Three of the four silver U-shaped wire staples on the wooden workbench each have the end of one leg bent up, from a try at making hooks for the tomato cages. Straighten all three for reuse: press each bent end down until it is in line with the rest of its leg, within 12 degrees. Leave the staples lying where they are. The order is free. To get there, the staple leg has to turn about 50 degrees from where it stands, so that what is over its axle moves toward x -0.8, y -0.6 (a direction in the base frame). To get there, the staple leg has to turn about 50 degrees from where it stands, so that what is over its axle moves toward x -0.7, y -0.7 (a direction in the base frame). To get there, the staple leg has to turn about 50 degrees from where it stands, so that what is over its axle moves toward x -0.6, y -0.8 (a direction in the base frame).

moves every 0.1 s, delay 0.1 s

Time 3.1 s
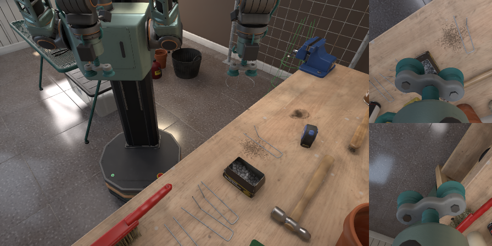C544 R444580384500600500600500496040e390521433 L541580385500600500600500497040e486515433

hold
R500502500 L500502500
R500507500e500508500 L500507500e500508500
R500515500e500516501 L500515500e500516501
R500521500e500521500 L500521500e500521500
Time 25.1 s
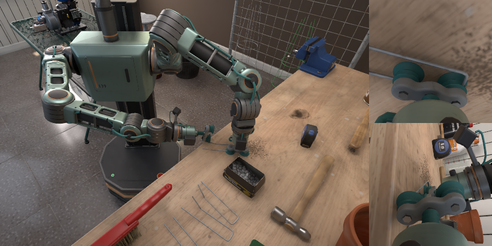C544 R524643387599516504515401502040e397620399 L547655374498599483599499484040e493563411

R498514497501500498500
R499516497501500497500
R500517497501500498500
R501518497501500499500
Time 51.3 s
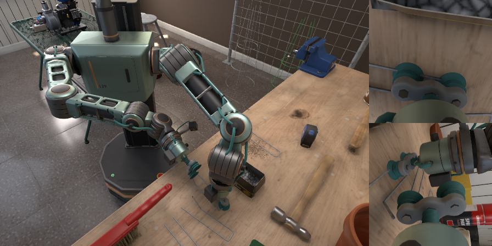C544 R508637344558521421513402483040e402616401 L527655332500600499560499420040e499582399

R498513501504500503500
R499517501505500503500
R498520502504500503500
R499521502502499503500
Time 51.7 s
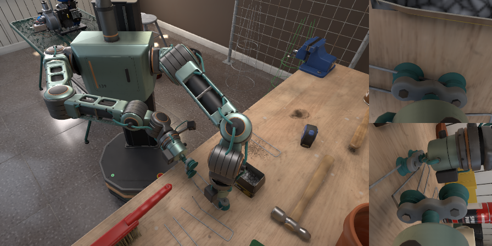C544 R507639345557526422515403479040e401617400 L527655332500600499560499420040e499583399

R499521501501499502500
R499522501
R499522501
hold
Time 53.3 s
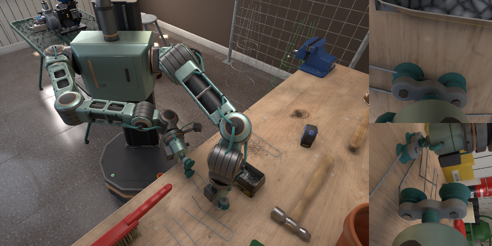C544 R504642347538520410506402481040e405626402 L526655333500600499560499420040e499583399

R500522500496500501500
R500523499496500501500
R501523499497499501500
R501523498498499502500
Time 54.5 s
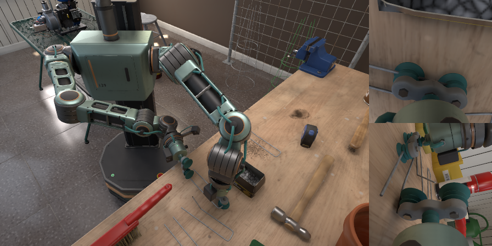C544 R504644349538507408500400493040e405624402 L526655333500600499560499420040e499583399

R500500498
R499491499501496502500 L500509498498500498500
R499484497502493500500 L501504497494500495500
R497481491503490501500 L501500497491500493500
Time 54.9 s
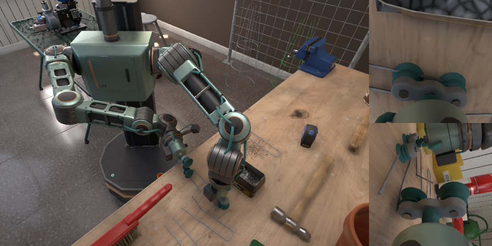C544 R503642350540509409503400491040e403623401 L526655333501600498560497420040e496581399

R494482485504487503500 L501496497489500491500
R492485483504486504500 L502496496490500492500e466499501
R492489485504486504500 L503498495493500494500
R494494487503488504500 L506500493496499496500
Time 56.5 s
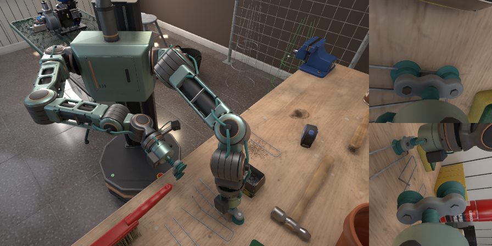C544 R499632340565521427514402484040e388617396 L535652321514598484565478428040e497585397

L489474502508499508500
L478472493507494507500
L470475484506489506500
L471484479504487504500
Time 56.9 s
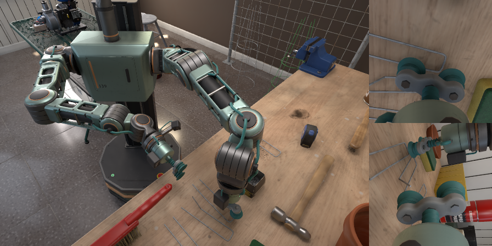C544 R499632340565521427514402484040e388617395 L529641321504600496570494428040e511588399

L477494480502489502500
L486500488500493501500
R500500501
hold
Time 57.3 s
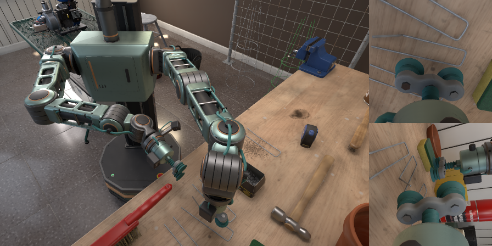C544 R499632339565521427514402484040e388617396 L520637313500600500580500440040e508598394

hold
hold
hold
L499501499
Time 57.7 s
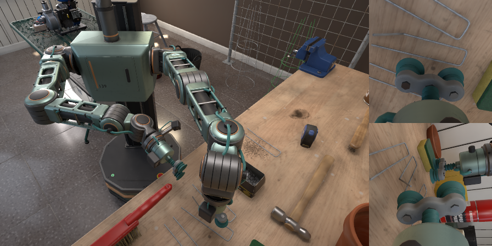C544 R499632340566521427514402484040e388617395 L520637313500600499580499440040e508598394

R499499501
L499501499
R499499500
L500500500
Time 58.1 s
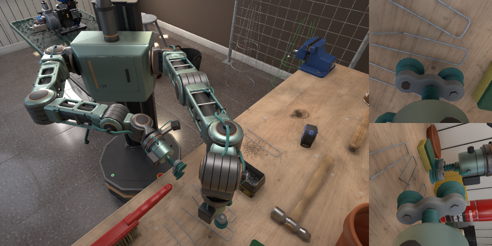C544 R499632340565521427514402484040e388617395 L520637313500600499580499440040e508599394

hold
L504506497499500498500
L511520491495501493500
L515528488493501490500
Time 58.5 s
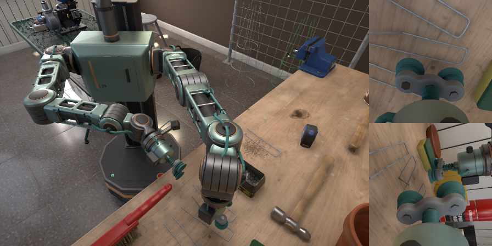C544 R498632340565521427514402484040e387617395 L520638312501600499580498440040e508600394

L513526491495500493500
L508519495497500496500
L503513497
L500510499e501508499
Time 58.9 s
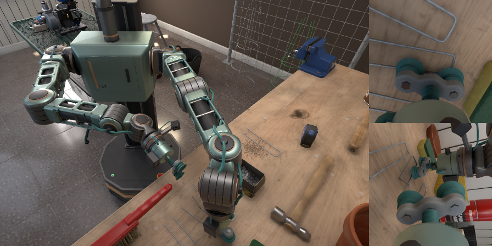C544 R499632340565521427514402484040e387617395 L525649308512599491579485440040e508604393

L500511500
L500510500
L498506501500501500500
L495502503500503500500
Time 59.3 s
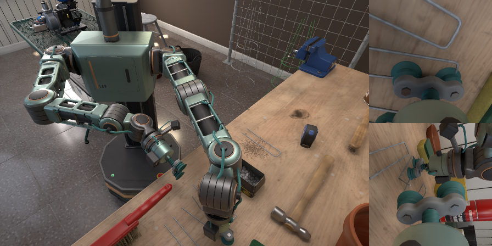C544 R499632340565521427514402484040e387617395 L526654308512599491579485440040e508606393

L493501506500504501500
L490501508501505501500
L488501511502506502500
L487501512503506503500
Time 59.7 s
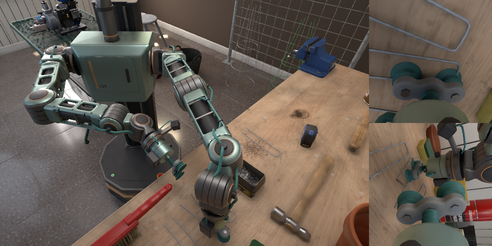C544 R499632340565521427514402484040e387617395 L523654310511599490575485436040e507602393

L486501513503506503500
L485501513503506503500
L485501513504506503500e494493501
L486501511504505503500
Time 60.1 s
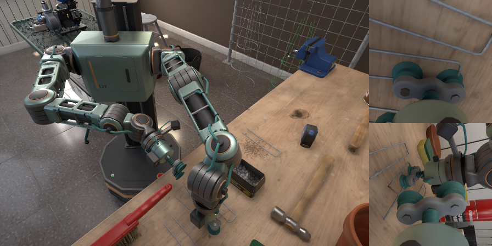C544 R498632340565521427514402484040e387617395 L517654316506600494570491429040e503596394

L489502509503503503500
L491501508503502503500
L494501506503501502500
L496503503502500502500
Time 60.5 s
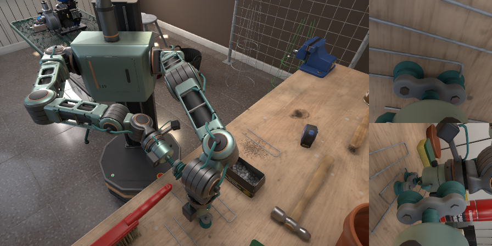C544 R498632340565521427514402484040e387617395 L512654320501600498566498425040e501594395

L498508501
L500511500
L500511500
L500513500
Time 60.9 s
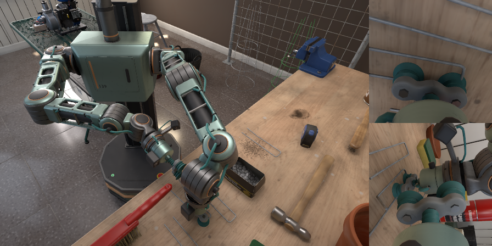C544 R498632340565521427514402484040e387617395 L511655321500600500566500425040e502594395

hold
hold
R508506493500498500500
R514511489500497500500
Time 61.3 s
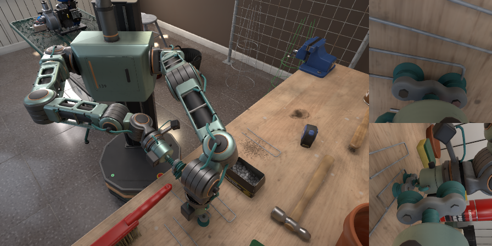C544 R499632340566521428514402484040e387617395 L511655321499600500566500425040e502594394

R510512492500498500500
R502510498
R496507502
R495506504500500501500
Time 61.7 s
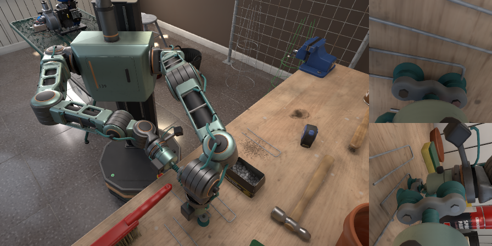C544 R501636338568521429514402485040e391619396 L511655321499600500566500425040e502594394

R496509503502500503500
R498513502504500504500
R498517502504500504500
R497520502503500504500
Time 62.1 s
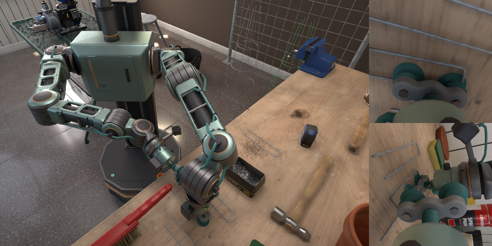C544 R500638340567525430517403482040e389619396 L511655321499600500566500425040e502594394

R497521500502500503500
R497522500 L501514498
R497521500
R497522500
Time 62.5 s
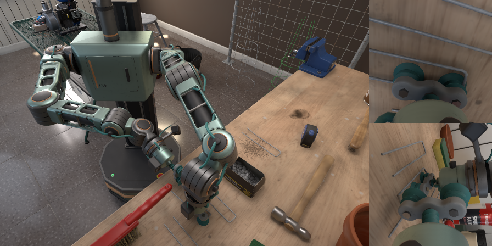C544 R499640341566527430519404480040e389620396 L511655322500600500566500425040e502594394

hold
hold
R499520498501499502500
hold
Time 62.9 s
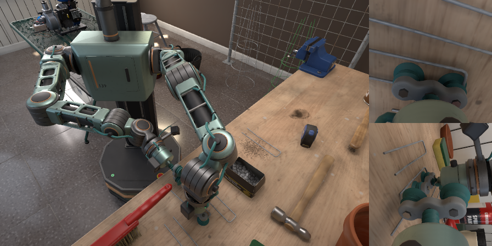C544 R498640341566527430518404481040e388620395 L511655322499600500566500425040e502595394

hold
R500520500501494502500e493509497
R500520501500488502500e487510496
R500521502500485501500
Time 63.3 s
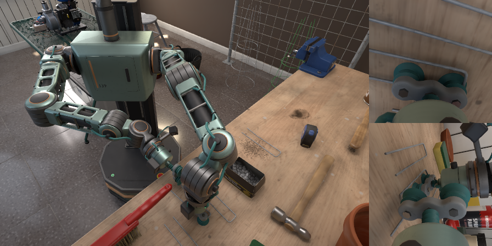C544 R498640342571526434518403482040e387621395 L511655322499600500566500425040e502594394

R499522502499486500500
R499523502498490499500
R498523501498494499500
R498524500499497498500
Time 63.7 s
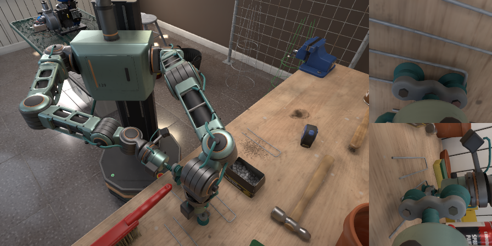C544 R498641343582520446517402489040e382623394 L511655322500600500566500425040e502594394

R498524500499499498500
R498525500499500498500
R498526499499500498500
R498526499500500498500
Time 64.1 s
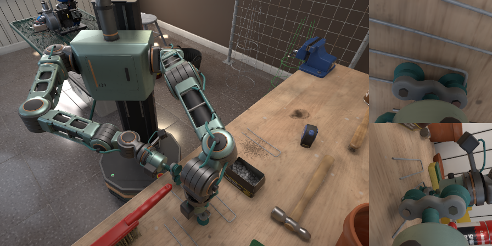C544 R497641344584512447510401495040e379626394 L511655322500600500566500425040e502594394

R499527498501500499500
R500528498
R500528498502499502500
R501528497
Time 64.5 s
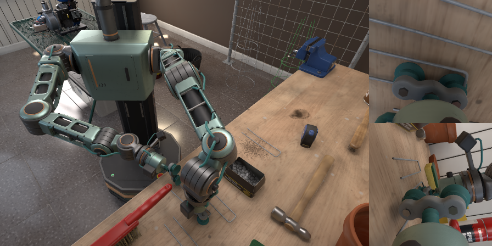C544 R497642344584506446505400497040e378629394 L511654322500600499566500425040e502594394

hold
hold
hold
R502513497
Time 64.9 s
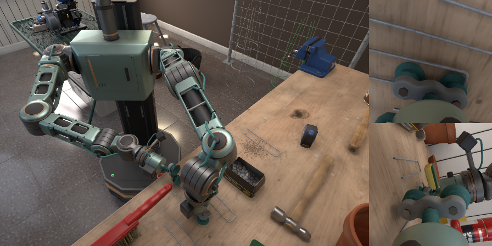C544 R497643344585505447505400498040e378630394 L511654322500600499566500425040e502594394

R502502497503501504500
R503495497504506504500
R503489497504512504500
R503489494504515504500
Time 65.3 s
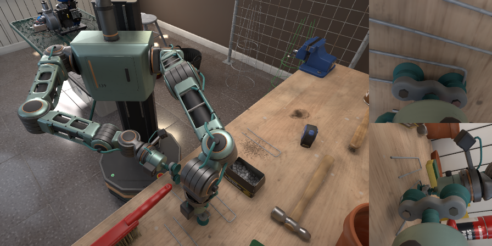C544 R497640344581511442509401493040e379627394 L511655322500600499566500425040e501594394

R503492491504516504500e516493502
R502497493503511503500
hold
hold
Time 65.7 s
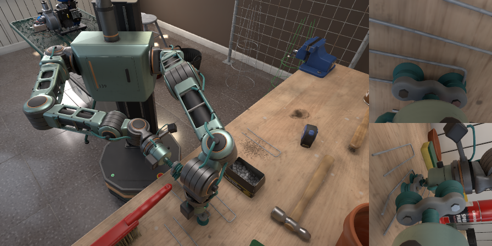C544 R497636342568517429512402488040e384623395 L511655322500600499566500425040e501594395

hold
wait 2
R502504497
R503505496
R503506495
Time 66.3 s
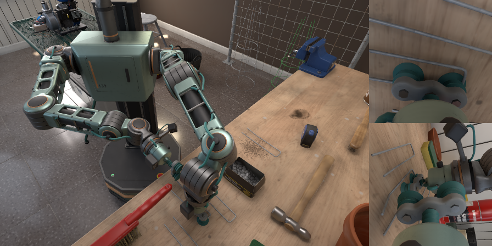C544 R497636342568517429512402487040e385623395 L511655322500600499566499425040e501594395

R502505496
hold
hold
R500507498
R499512499
